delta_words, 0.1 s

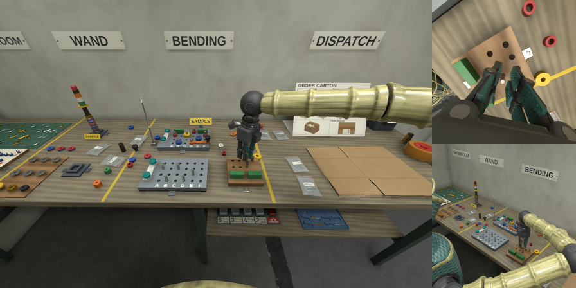R 123 454 529, -1 100 1, 72 0 70, 19. Base. Head 7 37. Camera 1321, 0 60 80, 100 0 0

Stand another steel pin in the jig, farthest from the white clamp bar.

R right 3 down 8 tipaway 0 B500500500
